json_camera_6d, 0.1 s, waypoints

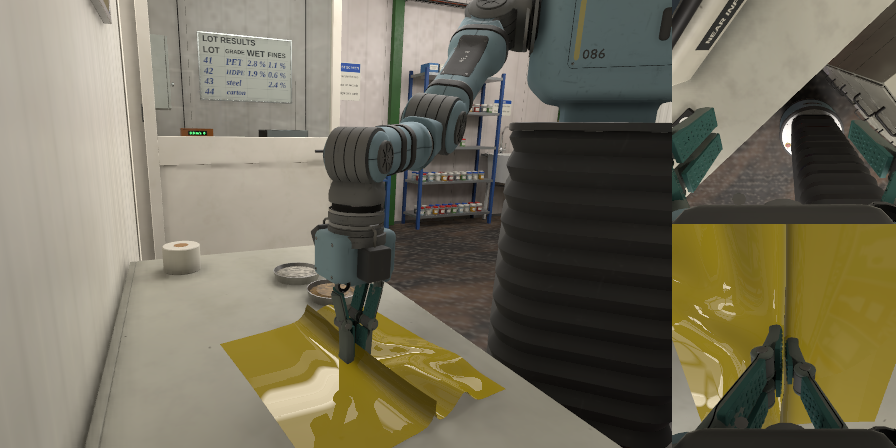R 19 150 506, -2 98 22, -84 10 -53, 2. L 477 35 222, -2 98 22, -92 -10 38, 120. Camera 275, 2 -98 -22
{"right": {"position": [0.019, 0.150, 0.506], "rotation": [0.536, 0.194, -0.822, -0.844, 0.099, -0.527], "gripper": 0.002}, "left": {"position": [0.477, 0.035, 0.222], "rotation": [-0.390, 0.196, -0.900, -0.921, -0.102, 0.377], "gripper": 0.120}}

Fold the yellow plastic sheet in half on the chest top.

{"right": {"position": [0.020, 0.153, 0.507], "rotation": [0.543, 0.194, -0.817, -0.840, 0.103, -0.533], "gripper": 0.000}, "left": {"position": [0.476, 0.036, 0.222], "rotation": [-0.390, 0.197, -0.900, -0.921, -0.101, 0.377], "gripper": 0.120}}
